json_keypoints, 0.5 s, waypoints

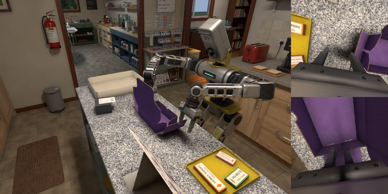R 530 -113 917, 1 0 -100, 100 1 1, 23. L 510 253 954, 22 -1 -98, 1 -100 1, 66. Base. Camera 1037 826 1529, -41 -78 -47, -89 46 -1
{"right": {"points": [528.5, -113.4, 1037.4, 507.9, -113.2, 917.2, 551.3, -112.9, 917.6]}, "left": {"points": [484.2, 254.1, 1070.8, 510.2, 210.1, 954.0, 509.7, 296.1, 953.2]}, "base": [0.0, 0.0, 0.000]}

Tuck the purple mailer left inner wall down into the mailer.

{"right": {"points": [528.6, -113.4, 1027.4, 508.5, -113.2, 907.4, 548.9, -112.9, 907.4]}, "left": {"points": [486.1, 185.0, 1091.9, 511.9, 134.4, 977.7, 511.2, 220.5, 972.0]}, "base": [0.1, -0.1, 0.000]}
